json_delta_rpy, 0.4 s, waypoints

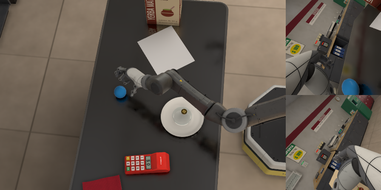R 518 -337 449, 83 55 -4, 55 -83 -12, 104, tips 9 -10 133, 25 112 135, 7 113 135, -11 113 131. L 925 171 109, 54 14 -83, -67 68 -31, 101, tips 9 9 133, 25 -110 136, 6 -106 135, -11 -43 71. Camera 614 1000 1872, 12 -40 -91, -99 -13 -7

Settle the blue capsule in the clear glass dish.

{"right": {"rotation": {"roll": -0.1, "pitch": -0.1, "yaw": 0.0}}, "left": {"position": {"x": 4.8, "y": 1.7, "z": -13.0}, "grip": 0.90, "thumb": {"thumb_x": 0.9, "thumb_y": -6.5, "thumb_z": 0.9}, "index": {"index_x": 0.8, "index_y": 3.1, "index_z": -0.4}, "middle": {"middle_x": 0.9, "middle_y": 5.0, "middle_z": 0.2}, "ring": {"ring_x": 0.0, "ring_y": 0.0, "ring_z": -0.6}}}
